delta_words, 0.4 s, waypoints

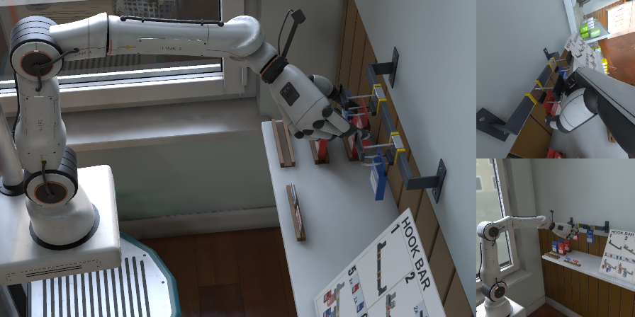R 239 1069 1129, 83 56 8, 10 -1 -99, 30, tips 22 31 177, 21 102 178, 9 64 89, -14 60 80, -31 59 72. Base. Camera 2085, -1 72 69, 100 1 0

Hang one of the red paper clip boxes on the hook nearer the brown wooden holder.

R down 1 tipaway 0 open 5t500497500i500504500m500500500r500500500l501500501 B500500500
